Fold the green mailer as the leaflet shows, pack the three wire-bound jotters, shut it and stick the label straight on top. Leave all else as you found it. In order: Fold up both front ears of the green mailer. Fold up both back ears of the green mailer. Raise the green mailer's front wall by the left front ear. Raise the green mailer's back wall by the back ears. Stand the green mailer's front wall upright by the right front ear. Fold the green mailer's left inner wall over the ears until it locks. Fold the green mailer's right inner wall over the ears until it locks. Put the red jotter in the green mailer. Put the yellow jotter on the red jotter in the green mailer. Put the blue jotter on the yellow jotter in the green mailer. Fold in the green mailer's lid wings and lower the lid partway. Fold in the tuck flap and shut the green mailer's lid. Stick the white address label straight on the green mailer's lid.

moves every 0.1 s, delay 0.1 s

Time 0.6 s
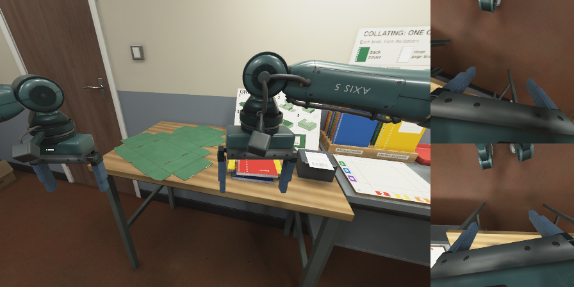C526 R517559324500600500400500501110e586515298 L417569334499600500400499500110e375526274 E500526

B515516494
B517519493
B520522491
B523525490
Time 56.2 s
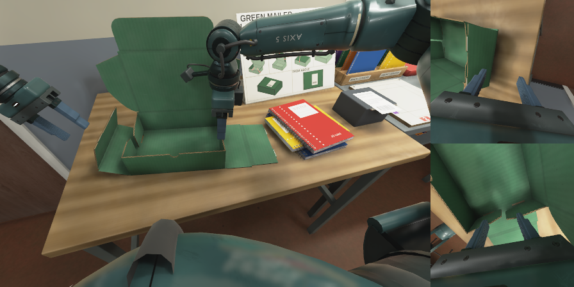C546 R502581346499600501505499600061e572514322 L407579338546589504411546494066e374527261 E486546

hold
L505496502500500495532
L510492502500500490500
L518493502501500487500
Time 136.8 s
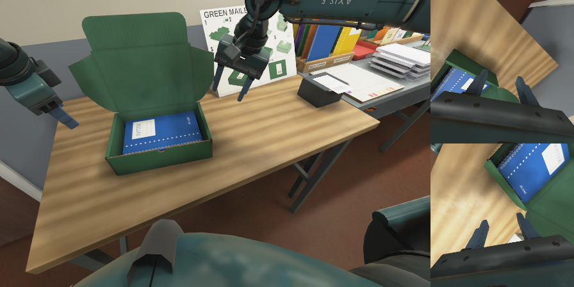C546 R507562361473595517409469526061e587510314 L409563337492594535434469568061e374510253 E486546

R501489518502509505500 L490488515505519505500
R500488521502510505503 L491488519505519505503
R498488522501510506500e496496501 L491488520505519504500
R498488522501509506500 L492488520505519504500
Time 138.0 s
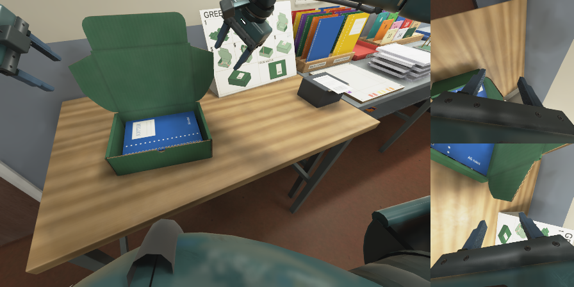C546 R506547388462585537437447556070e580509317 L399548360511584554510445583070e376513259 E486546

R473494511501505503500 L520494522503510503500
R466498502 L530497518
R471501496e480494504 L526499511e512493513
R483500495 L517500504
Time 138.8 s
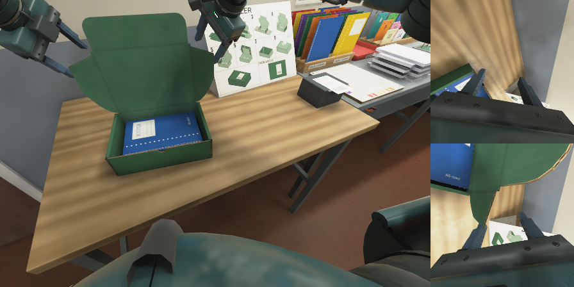C546 R492545389463583541442444560071e571505319 L411546368514583555521444580071e381511265 E486546

R492502469499510503500 L522501478500489497500
R487502472497511505500 L525502483499488495500
R487503478496513504500 L521503488498488494500
R492504484495513504500 L514504489497487494500e502492497
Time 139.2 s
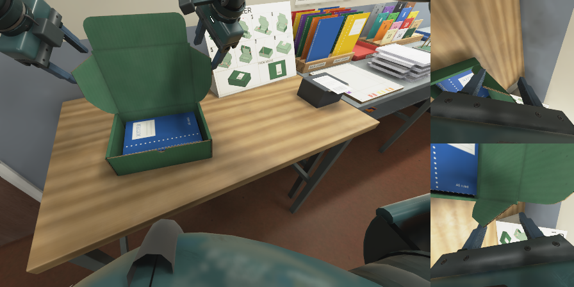C546 R490545378467583546452443567070e573500316 L417546359507583556508444582070e380508262 E486546

R493502485494512504500 L513502490497488493500e503492499
R494502486494511505496 L513502491497489493496
R493502488493507506500 L512501493496493491500
R492501489491503507496 L512501494495497489500
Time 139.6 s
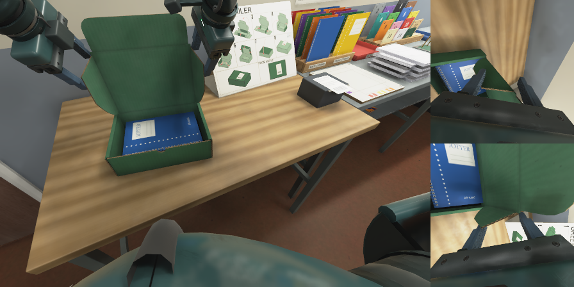C546 R488547372470584544467447578066e571499315 L422547355506584554490447584067e381506262 E486546

R492502491490502508496 L511502496495499488496
R492503492490501508500 L510502497496499489500
R495502495 L507502498498499493500
L505501500499500497500
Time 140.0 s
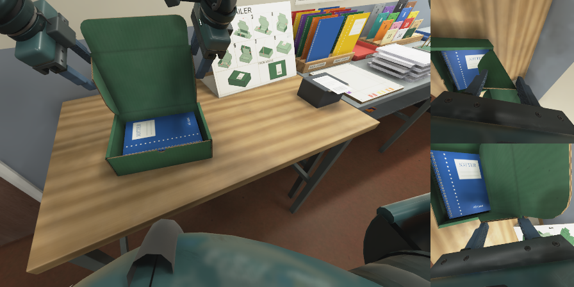C546 R485547369462586534474454585063e573502317 L426548354518586549480455587062e380509262 E486546

hold
hold
R496504494498495502496 L506505497500505498496
R495508490497491504500e507508501 L509508493500509496500
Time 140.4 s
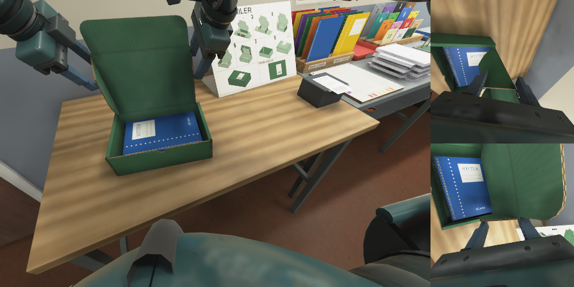C546 R485547369461586534474455585063e573502317 L426548354519586548480455587062e379509262 E486546

R494512487496489505496 L511511491500511494496
R494513486497488504496 L511513490500511495496
R498514484500489504496 L508514488502510497500e491509491
R501515482504490503496 L507516484505510499496
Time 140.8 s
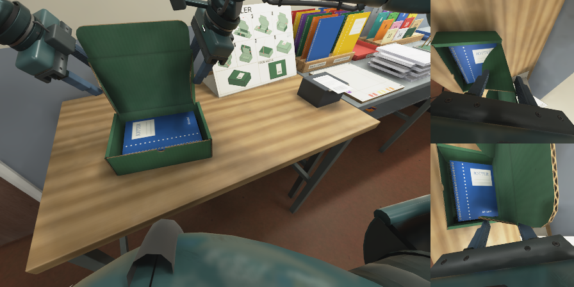C546 R483551364451584524465456583054e577506317 L430551350532584545489456589055e376514259 E486546

R503518481507491502496 L506517482507509501500
R504519482509492502496 L504519482508507503496
R505519484510494501496 L503518485509505504500
R506518487511495500500 L501518487510504505497
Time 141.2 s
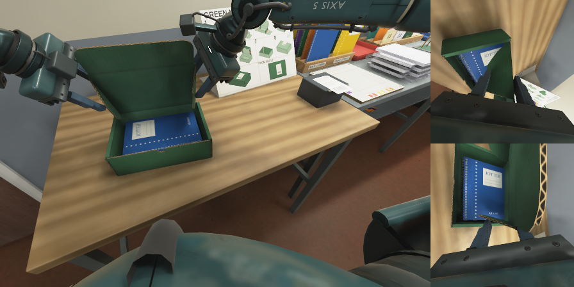C546 R485558357445579527457446573047e585510315 L432559343535580549501447585048e371518252 E486546

R506518489511496500500 L500517489510504505500
R506518490510496500500 L499517490509503505500
R504513494 L499512494504502503500
R503508498501499499500
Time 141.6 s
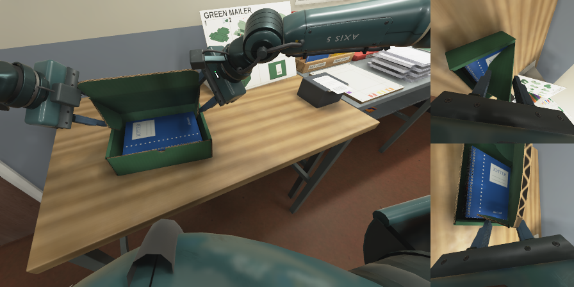C546 R486563353443574536454435561047e589511314 L433564338533573560510435575047e368522247 E486546

hold
hold
R504506498498501498514 L488493495497498500500
R506507496497501498531 L479481491495496501500
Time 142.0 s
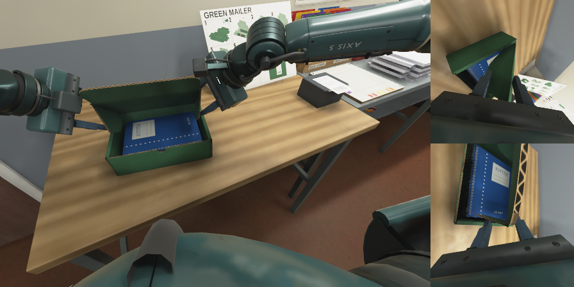C546 R487564352442574536454435560048e589511313 L433565337533573560511434575047e368522245 E486546

R507507494497501498500 L481467490492493502500e502483492
R506505495497501499500 L489460492489490504500
R503503496497502503500e504500497 L494458493487488505500
R499502497497503507500 L496459493488488505500
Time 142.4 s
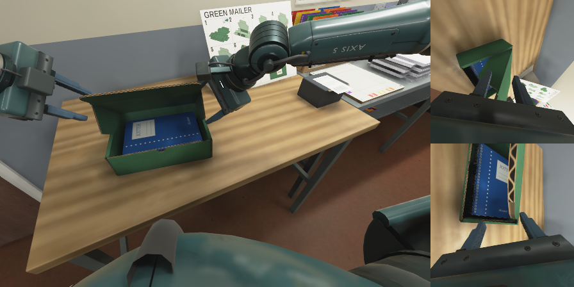C546 R489566350444576533454438563079e591512312 L426551333523581554504444583045e370513245 E486546

R497501497497504510500 L502464494488488505503
R496501497496504510500 L511472496488488505500
R496501497496504510500 L524482499488487506500e530466528
R496501497497504509491 L534491502488488506500e536467532
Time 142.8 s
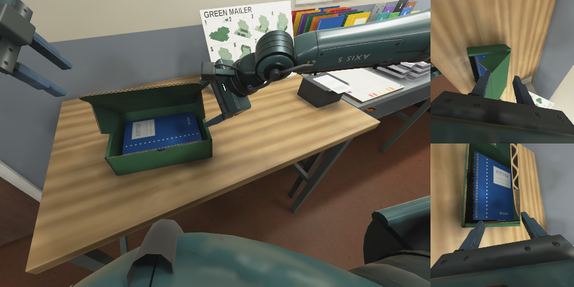C546 R488566349436569534466436569079e594515312 L428537331509591542492459591048e379501253 E486546

R497499499499502506500 L542497504488488505500e542471536
R498498501 L544501505489488505500e544478535
R499498501 L538508504493491504500e536488529
L529514504496495502500e525496520
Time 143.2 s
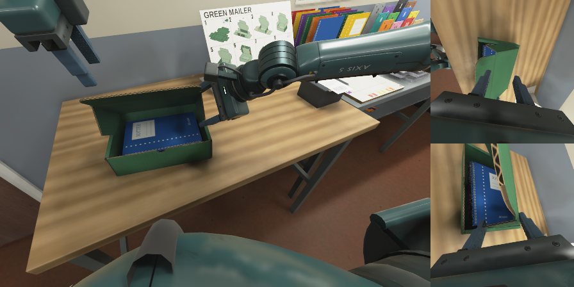C546 R487566349432565534473434570070e595516312 L446537333495596527478473594048e396492267 E486546

L515512503
hold
hold
R500500500500500500488
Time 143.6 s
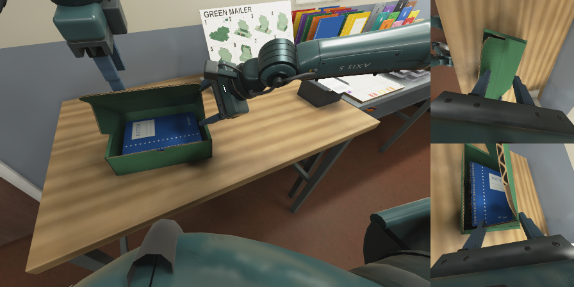C546 R487566349432565534473434570070e595516312 L451540334494597524476475594048e399491270 E486546

hold
hold
R500500500
L500502499
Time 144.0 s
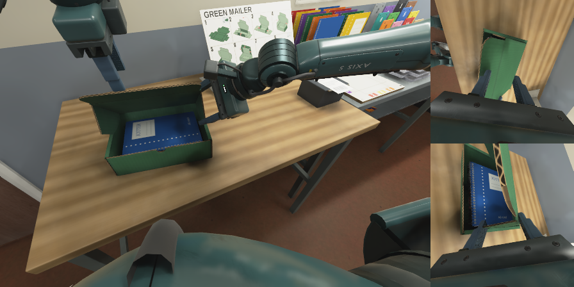C546 R487566349432565535473434571067e595516312 L451540334494597525476475594048e399491270 E486546

L501510495
L502519491
L502526491
L501530496
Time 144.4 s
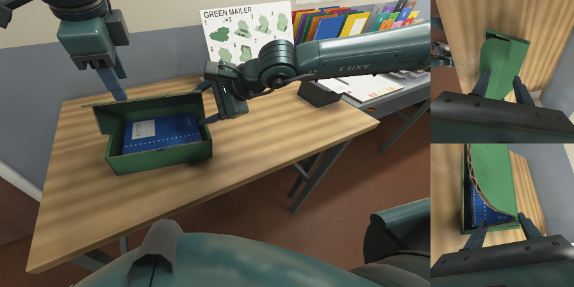C546 R487566349432564535473434570067e595516312 L452546331494597525476475594048e397493270 E486546

L499532503e498509507
L497530510500500500496e500509508
L495526517
L495522520
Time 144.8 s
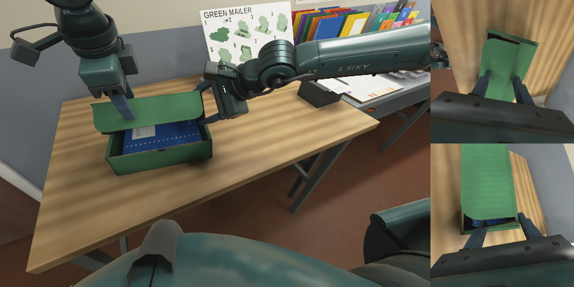C546 R487566350432564535474434570067e595516312 L451556334495597524476475594046e397497273 E486546

L496517515
R499499497499498499513 L497512508
hold
hold
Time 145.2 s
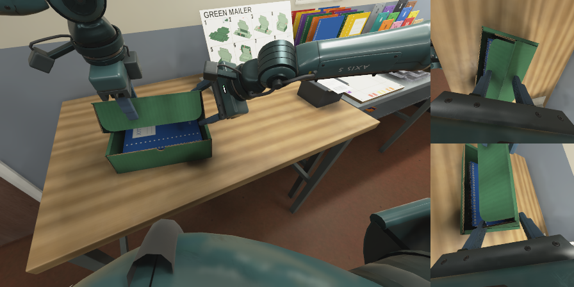C546 R486566349432564535474434570079e595516312 L451559337495597524476475594046e397499275 E486546

R500502500
R500502501499500500500
hold
hold
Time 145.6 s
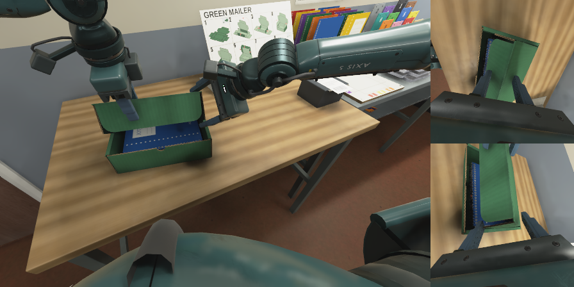C546 R487566349432565534473434571080e595516312 L451559337495597524476475594046e397499275 E486546

hold
hold
R517499503 L499506500503499501496
R535497506501500500496 L499509498506499502500
R549496510503502500500 L500512496508500503500
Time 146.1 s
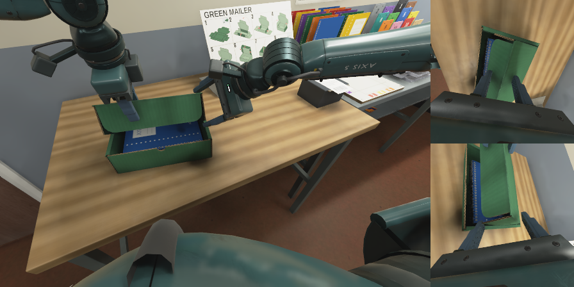C546 R494565350432565535473434570076e601518308 L451561336493596528476471593043e397498274 E486546

R553497513505504499496e536514467 L500513495510500502497
R556498516507505498500e536515463 L499515495511499502500
R556498517508505498496 L499516495511499503500
R556499517507506498500 L499516496510499503500
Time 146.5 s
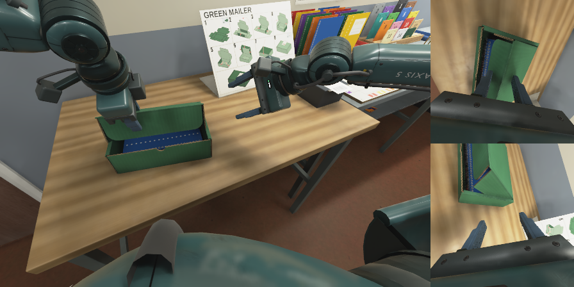C546 R516564356436562545476428566068e616525293 L451566334490590542478457587042e395498272 E486546

R556498517507506497496 L499515497510499503500
R557498517508506497500 L498514497509499502500
R556498517508505498496 L498513498508500502500
R556499517508505498500 L498513498508499502500e504500503
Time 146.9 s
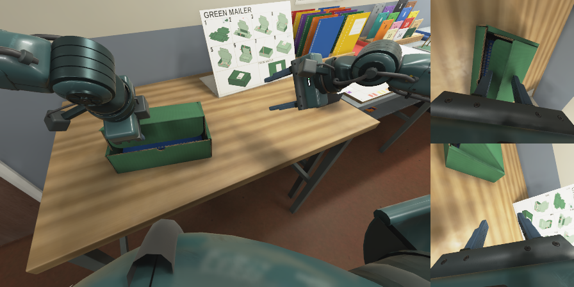C546 R540564362441558556479422559060e624535278 L452571332488583554479444580042e395498273 E486546

R556497517508506498496 L499512499507499502500
R557498517508506498500 L499507499504499501500
R557498517507506498496
R557498516507506498500e502514482 L499502501500500500500
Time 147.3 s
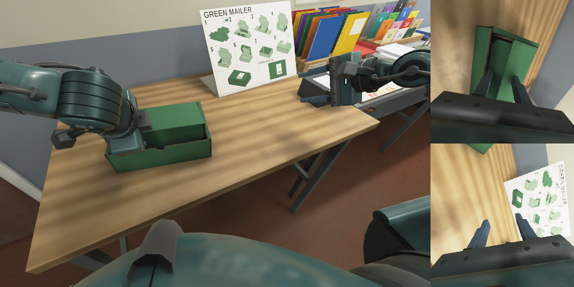C546 R564562369448553567482417552052e627541266 L452573332486579560480439576042e396498273 E486546

R557497516508506498496e502514483
R556497516508505498500e501512487
R557498516508505497496e500509492
R558498516508506497500
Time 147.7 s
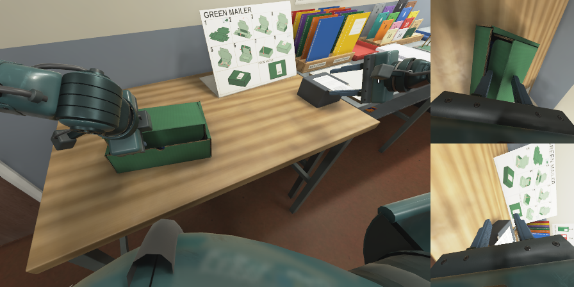C546 R588562375454546576483412544044e628546261 L452574332486579560480438576042e396498274 E486546

R557497516508506498496
R553498515507505498500 L499501501
R547498513506505498500
R528499508
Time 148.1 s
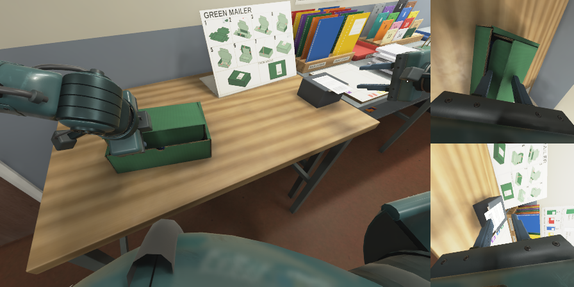C546 R610561381461539583483408536040e628547261 L452574332486579560480438576042e396498274 E486546

R510499503
hold
hold
hold
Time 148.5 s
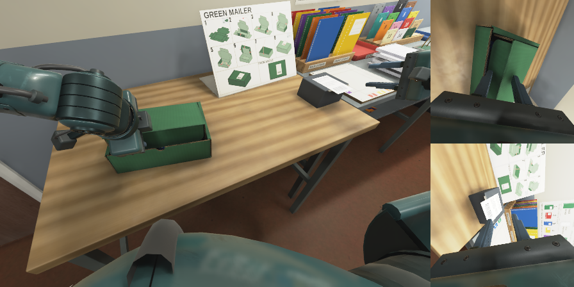C546 R613560382462539584483408535040e628547261 L452574332486579560480438576042e396498274 E486546

R500501500501500500500
R499503501 L499502500498500500507
R499508503 L500503499493500499500
R498511505 L501503499489501498511
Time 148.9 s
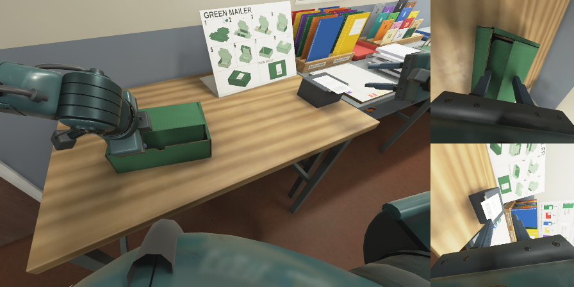C546 R612562382462538584483407534040e628547261 L452574331487581557480442579050e396498274 E486546

R498512506501500501500 L502502498488502497500
R498512506 L502502498488502497500
R499512505501500501500 L502502496488501497500
R499512505 L502503496488500497500
